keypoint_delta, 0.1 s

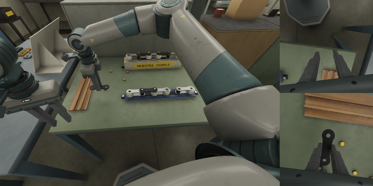R -231 439 430, -1 100 1, -7 -1 100, 24. L -290 367 185, 0 100 0, -93 0 -36, 38. Camera 533, 0 75 66, 100 0 0

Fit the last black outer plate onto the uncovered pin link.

R585500505502499509504500487 L500500500500500499500500499
